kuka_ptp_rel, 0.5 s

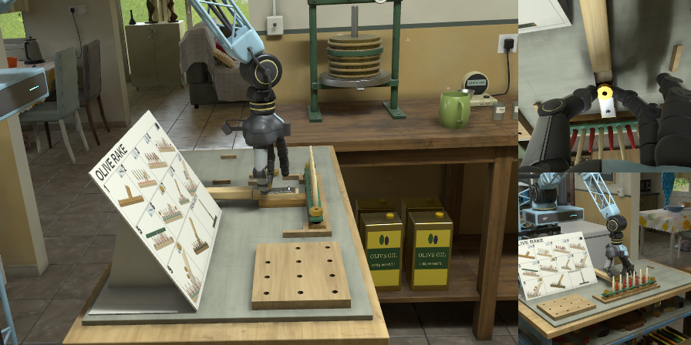R joints 7 54 16 95 -24 33 -59, 764 47 74, 1 0 -100, 16 99 0, 19, tips 0 -22 175, 30 94 177, 0 20 177, -30 94 177. Torso joints 676. Base. Camera 835 -1228 565, -6 94 -34, 100 5 -5

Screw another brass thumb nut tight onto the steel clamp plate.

PTP_REL {A1 -1.88, A2 -0.37, A3 -2.64, A4 -0.04, A5 4.02, A6 -0.52, A7 9.02}
GRIP(3.8)
